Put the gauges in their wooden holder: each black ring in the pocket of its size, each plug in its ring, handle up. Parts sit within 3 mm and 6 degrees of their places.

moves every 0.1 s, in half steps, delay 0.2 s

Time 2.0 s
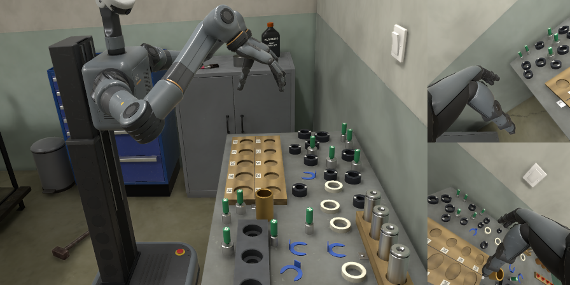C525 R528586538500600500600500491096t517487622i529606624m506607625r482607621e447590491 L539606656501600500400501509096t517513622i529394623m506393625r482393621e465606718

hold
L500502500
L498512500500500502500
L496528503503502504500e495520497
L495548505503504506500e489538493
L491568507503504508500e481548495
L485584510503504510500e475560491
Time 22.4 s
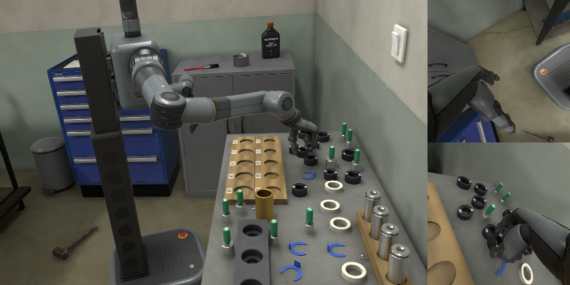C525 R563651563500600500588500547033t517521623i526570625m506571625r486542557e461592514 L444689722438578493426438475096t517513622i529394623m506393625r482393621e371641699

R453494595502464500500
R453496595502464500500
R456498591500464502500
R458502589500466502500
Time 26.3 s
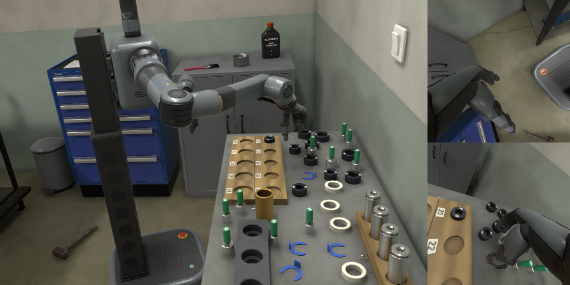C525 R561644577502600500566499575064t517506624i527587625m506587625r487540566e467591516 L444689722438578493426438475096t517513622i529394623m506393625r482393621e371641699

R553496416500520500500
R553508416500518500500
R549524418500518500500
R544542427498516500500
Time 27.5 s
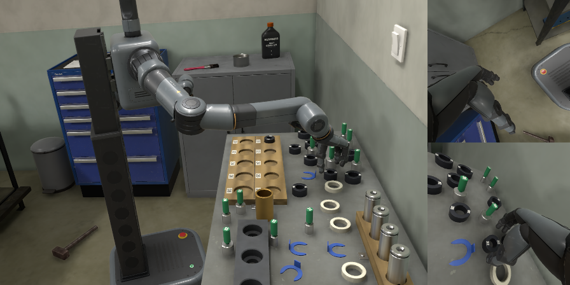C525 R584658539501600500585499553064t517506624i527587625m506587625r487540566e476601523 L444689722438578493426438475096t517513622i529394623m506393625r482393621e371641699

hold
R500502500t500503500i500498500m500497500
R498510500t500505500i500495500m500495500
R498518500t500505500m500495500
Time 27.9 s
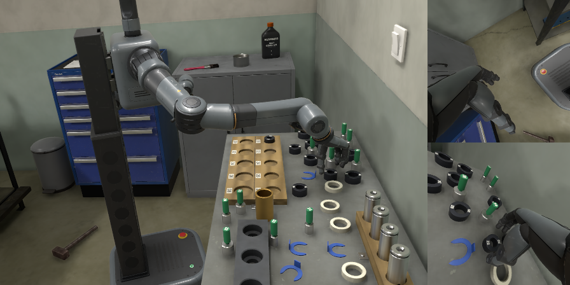C525 R584658539501600500585499553064t517506624i527587625m506587625r487540566e476600523 L444689722438578493426438475096t517513622i529394623m506393625r482393621e371640699

R498522498t500505500i500495500m500495500
R498520500t500504500i500495500m500495500
R498514500t500504500i500495500m500495500
R500508500t500504500i500495500m500495500
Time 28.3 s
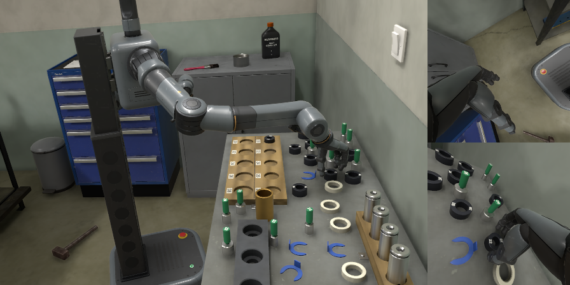C525 R584661539501600500585499553054t517511624i527582625m506582625r487540566e476602523 L444689722438578493426438475096t517513622i529394623m506393625r482393621e371640699

Rt500504500i500495500m500495500
R500500500t500504500i500495500m500495500
R500500500t500504500i500495500m500495500
Rt500504500i499495500m500495500
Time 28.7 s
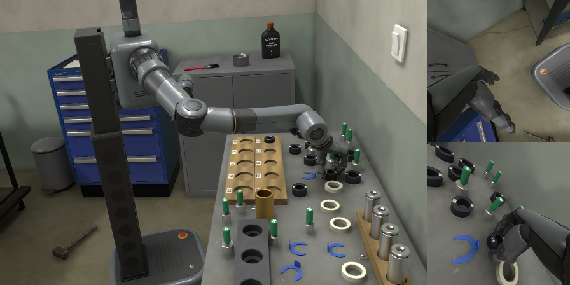C525 R584663539501600500585499553043t517516624i526576625m506575625r487540566e476603524 L444689722438578493426438475096t517513622i529394623m506393625r482393621e371640699

Rt500501500i500499500m500499500
Rt500509499i500496499m500497499r500500499
Rt501517496i499493498m500493497r500500497
Rt502522495i499490498m500491497
Rm500491497r500500497
R500496500t502521496i499488498m500489497r500500497
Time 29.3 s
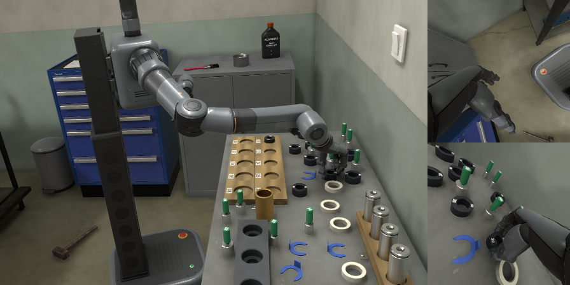C525 R584663539501600500585499553035t517520623i526572625m506571624r487540564e476603524 L444689722438578493426438475096t517513622i529394623m506393625r482393621e371640699

R498484502t502521495
R495466507r500500497
R479450521500494500500
R457442542500488500500i499489497r500501497
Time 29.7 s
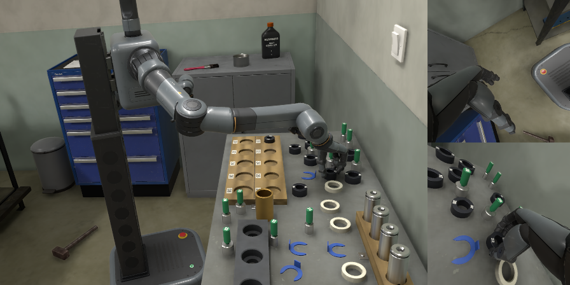C525 R583662540501600500585499553035t517520623i526571625m506571625r487540561e475602524 L445689722438578493426438475096t517513622i529394623m506393625r482393621e371640699

R440448561500484500500
R429462572500482500500
R426478577500482500500r500501499e458462474
R424488579502480502500e465460479
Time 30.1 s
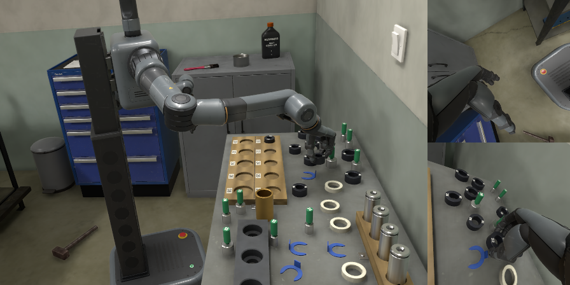C525 R574651550501600500580499560035t517520623i526571625m506571625r487541558e469596518 L444689722438578493426438475096t517513622i529394623m506393625r482393621e371640699

R424496579502480502500e470468484
R424500579502480500500e472478488
R424504577500480500500
R428506575500482502500
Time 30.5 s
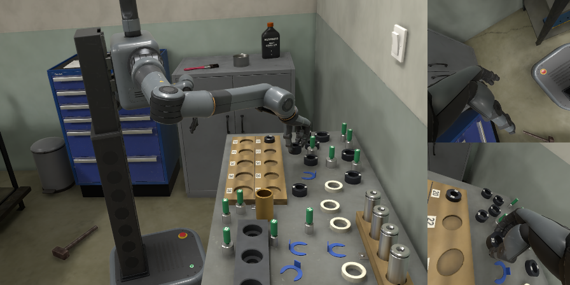C525 R557649566501600500570499571035t517520623i526571625m506571625r487542557e461588513 L445689722438578493426438475096t517513622i529394623m506393625r482393621e371641699

R440510563502484502500
R453512551502488500500
R468512533500492500500
R482510519
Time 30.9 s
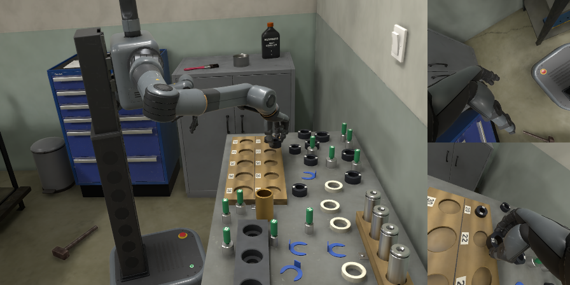C525 R543651581501600500560499580035t517520623i526571625m506571625r487542557e457586512 L444689723438578493426438475096t517513622i529394623m506393625r482393621e371641699

R493506507
R498500502502498500500
hold
hold
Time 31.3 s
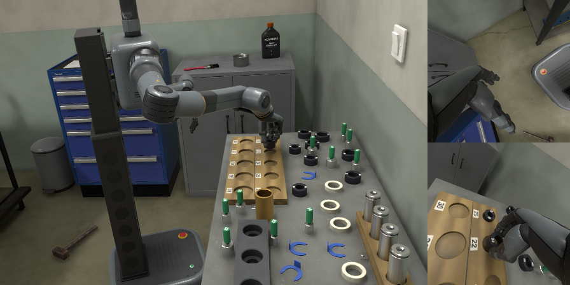C525 R539653585501600500558499581035t517520623i526571625m506571625r487542557e456587511 L445689722438578493426438475096t517513622i529394623m506393625r482393621e371641699

R500508502498500502500
R499518504
R498520502
R500518500
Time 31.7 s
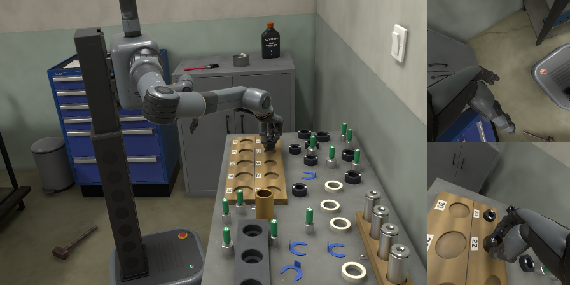C525 R539655585500600500558500582035t517520623i526571625m506571625r487542557e457587512 L444689722438578493426438475096t517513622i529394623m506393625r482393621e371641699

R500514500
R500512500
R500512500
R498510500
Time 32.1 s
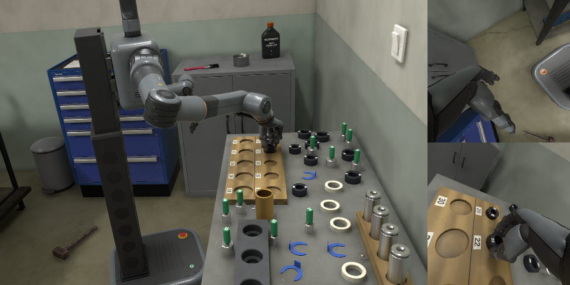C525 R539659585500600500558500582035t517520623i526571625m506571625r487542557e457590512 L444689722438578493426438475096t517513622i529394623m506393625r482393621e371641699

R496508501
R498502500
hold
hold
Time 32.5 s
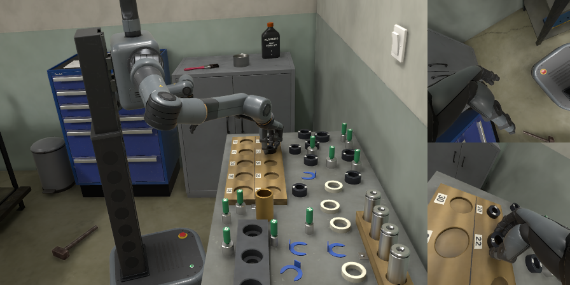C525 R540660585500600500558500582035t517520623i526571625m506571625r487542557e457592512 L445689722438578493426438475096t517513622i529394623m506393625r482393621e371641699

Rt501511498i500494499m500494498
R498498500t500501500i500500501m500499500
Rt500499500i500501500m500501500
R498496500t500499500i500502500m500502500
R500484498t500498500m500502500
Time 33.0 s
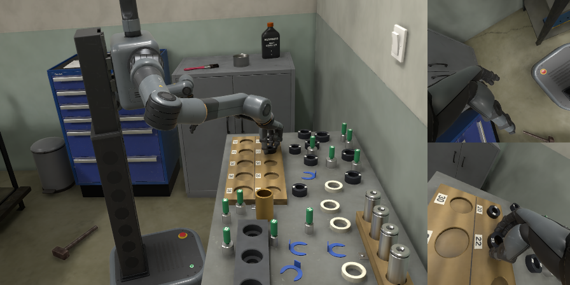C525 R540660585500600500558500582037t517519624i526572625m506572625r487542557e457592512 L445689722438578493426438475096t517513622i529394623m506393625r482393621e371641699

R503470495500502502500t500498500i500502500m500502500
R518460483500510500500t500492500i501508500m500508500r500499503
R536458469500518500500t500488500i501513500m500513500r500499505
R556464454500528500500t500487500i501515499m500515499r500499505
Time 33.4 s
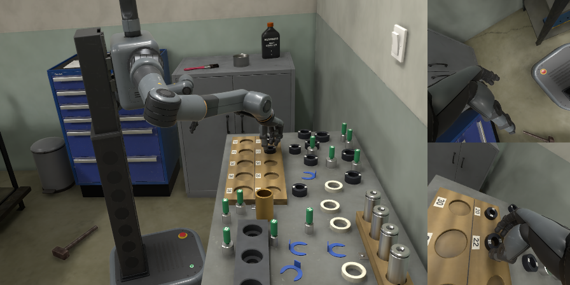C525 R540656585500600500559500581042t516517624i526575625m506575625r487542557e457589512 L444689722438578493426438475096t517513622i529394623m506393625r482393621e371641699

R569468444500534500500r500499506
R572474439500536500500
R572478437500536500500i500501500m500501500r500500503
R572482437500536498500
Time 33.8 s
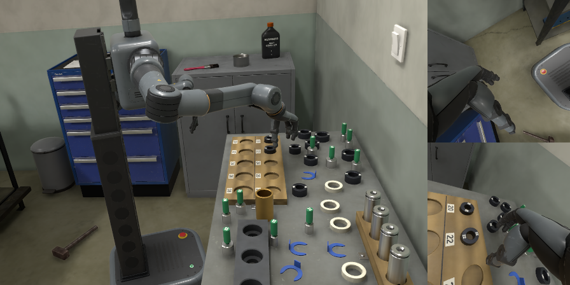C525 R553648574500600500575500566071t516503624i528590624m506591625r487540564e458587512 L444689722438578493426438475096t517513622i529394623m506393625r482393621e371641699

R572486439498536498500r500500501
R572488439498536500500
R572488439500536500500
R572492439500536498500
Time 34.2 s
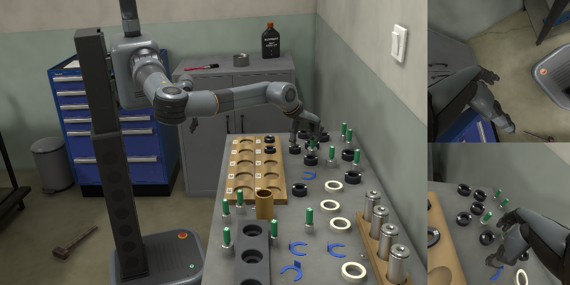C525 R568644561500600500590500544072t516502624i528591624m506591625r487540566e463589514 L444689722438578493426438475096t517513622i529394623m506393625r482393621e371641699

R572496439498536498500
R570506440498534498500
R572516439498534498500
R567532444498534498500
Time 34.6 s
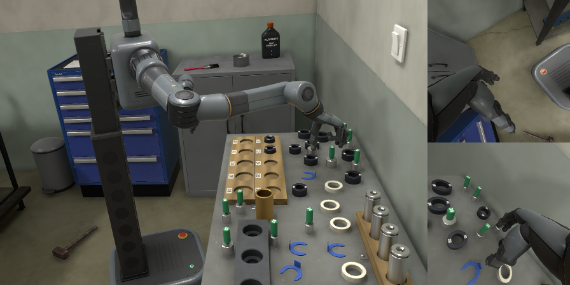C525 R584643547500600501598500518072t516502624i528591624m506591625r487540567e472594519 L444689722438578493426438475096t517513622i529394623m506393625r482393621e371641699

R560544451498530498500
R543552464498522498500
R527550478500514498500
R513540490
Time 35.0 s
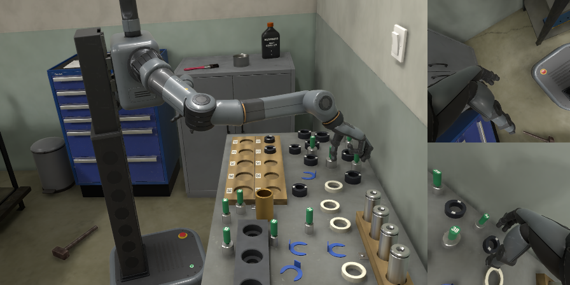C525 R598650536500600501600500495072t516502624i528591624m506591625r487540567e482600527 L445689722438578493426438475096t517513622i529394623m506393625r482393621e371641699

R503524495498502498500
R500512498
hold
hold
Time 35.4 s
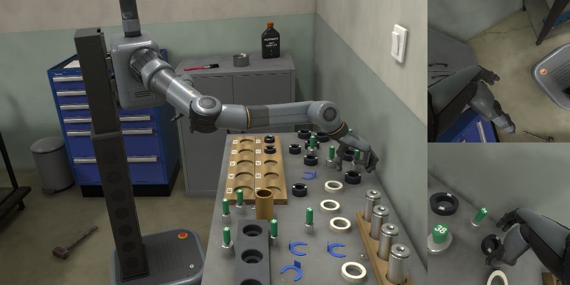C525 R600657533500600500599500490072t516502624i528591624m506591625r487540567e486604532 L444689722438578493426438475096t517513622i529394623m506393625r482393621e371641699

hold
R498508500t501505500i499494500m500495500
R496518501
R496524501t500505500i499494500m500495500
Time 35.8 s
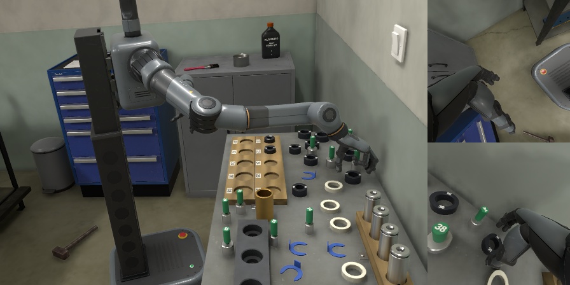C525 R600658533500600500599500490072t516502624i528591625m506591625r487540567e486604532 L444689722438578493426438475096t517513622i529394623m506393625r482393621e371641699

R498522500t500505500i499494500m500495500
R500516500m500495500
R500508500t500504500i499495500m500495500
Rt500504500i500495500m500495500
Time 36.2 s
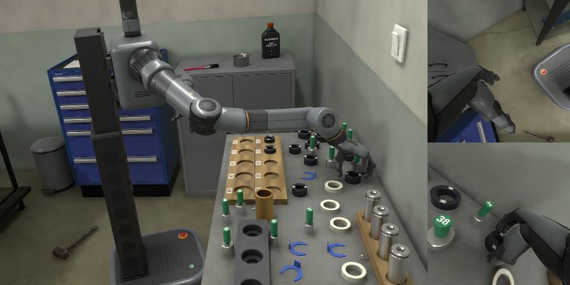C525 R600663534500600500599500490058t517509624i527582625m506584625r487540567e485606533 L444689722438578493426438475096t517513622i529394623m506393625r482393621e371641699

Rt500504500i500495500m500495500
R500500500t500504500i500495500m500495500
Rt500504500i500495500m500495500
Rt500501500i500499500m500499500
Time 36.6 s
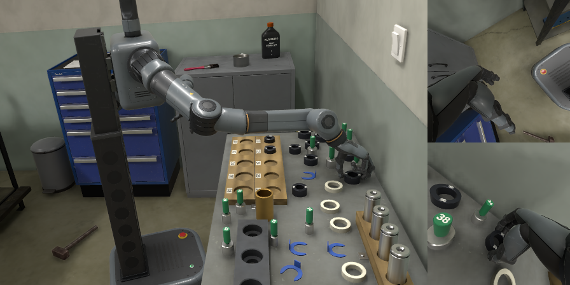C525 R600663534500600500599500490048t517513624i526577625m506578625r487540567e485607533 L444689722438578493426438475096t517513622i529394623m506393625r482393621e371641699

Rt500509499i500497499m500497499r500500499
Rt501517498i500494499m500494498r500500497
Rt502522496i499491498m500491497
Rm500491497r500500497
R500496500t502522496i499488498m500488497r500500497
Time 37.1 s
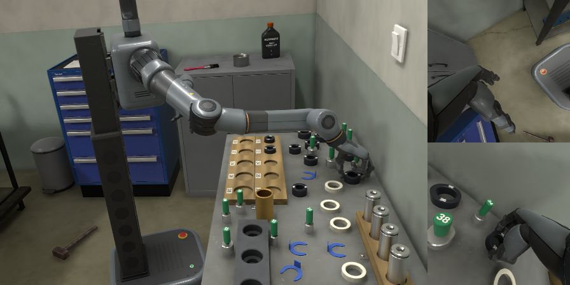C525 R600663533500600500599500490044t517515624i526575624m506576625r487540565e485607533 L444689722438578493426438475096t517513622i529394623m506393625r482393621e371641699

R500482500r500500497
R498462502r500500497
R494434513500494500500m500489497r500500497e493468479
R486414528500488500500
R473414550500478500500i499489498r500501498
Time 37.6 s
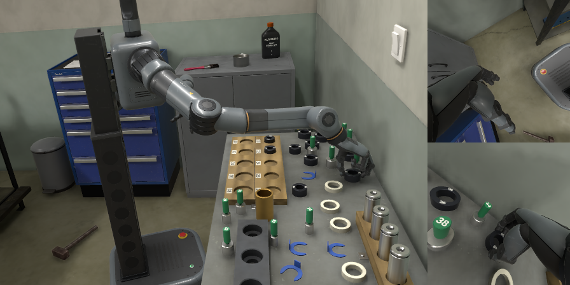C525 R600660534500600500599500490043t517516624i526574624m506576624r487540561e485605532 L445689722438578493426438475096t517513622i529394623m506393625r482393621e371641699

R461430570500470500500
R457450581500464500500
R451466584502462502500r500501499
R447484582502460502500
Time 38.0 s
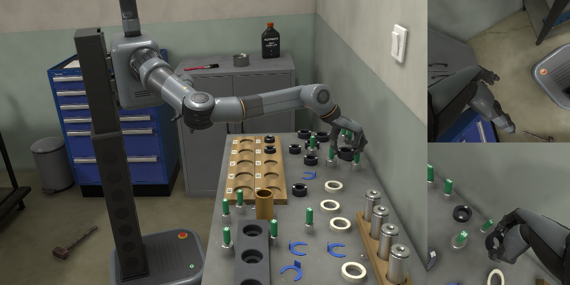C525 R594644544501600500600499505043t517516624i526574624m506576624r487541558e481598525 L444689722438578493426438475096t517513622i529394623m506393625r482393621e371640699

R445494580500460500500
R442500579502462500500
R442504575502462502500
R439506571500460502500e486490490
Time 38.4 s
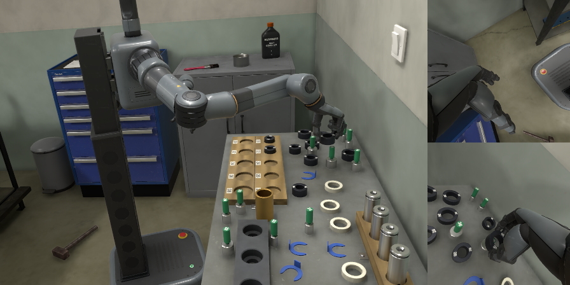C525 R583639561501600500594499533043t517516624i526574624m506576624r487542557e476595521 L445689722438578493426438475096t517513622i529394623m506393625r482393621e371640699

R437508569500460500500
R432508566502462500500
R430506564502462502500
R428506561500462502500
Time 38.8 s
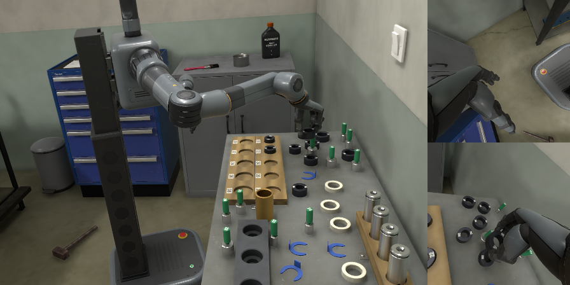C525 R570641577501600500581500559043t517516624i526574624m506576624r487542557e472594519 L445689722438578493426438475096t517513622i529394623m506393625r482393621e371641699

R427506557500462502500
R423508555502462500500
R423508553502462500500
R420508549500462502500
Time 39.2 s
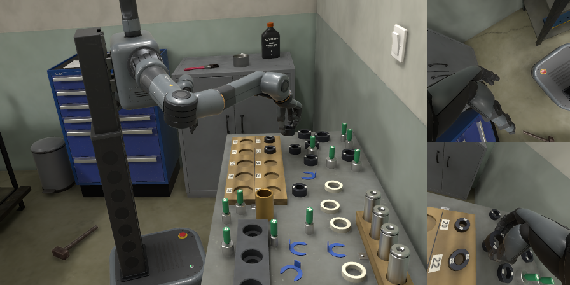C525 R555643590500600500561500580043t517516624i526574624m506576624r487542557e469593517 L445689722438578493426438475096t517513622i529394623m506393625r482393621e371641699

R418512548500462502500
R415518544500462502500
R417520542500464500500
R428522532500470500500
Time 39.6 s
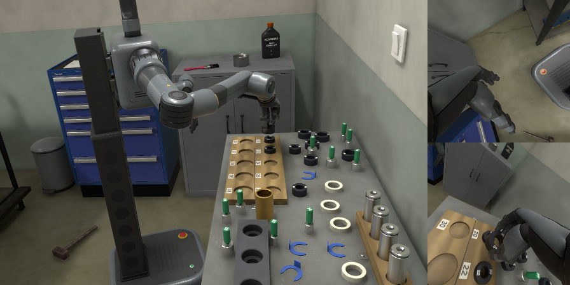C525 R537645601500600500535500593043t517516624i526574624m506576624r487542557e466593516 L445689722438578493426438475096t517513622i529394623m506393625r482393621e371641699

R441524524502476502500
R464522515502484502500
R481518509500492500500
hold
